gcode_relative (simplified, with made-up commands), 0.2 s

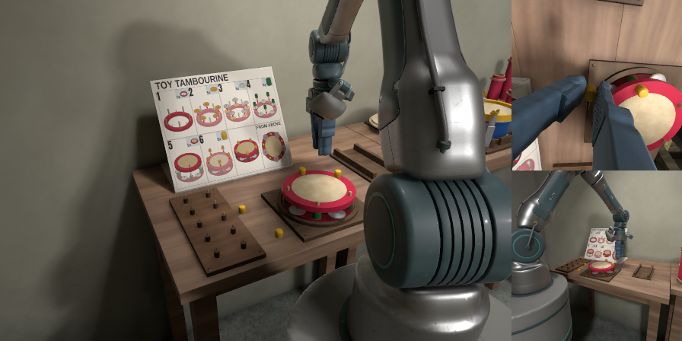R 535 -113 94, -10 0 -100, -99 2 10, 15. Camera -230 273 491, 85 -23 -48, -27 -96 -1

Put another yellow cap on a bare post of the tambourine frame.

G91 G1 X-47.5 Y5.3 Z-0.2 A-0.3 B-0.1 C0.8 S14.1
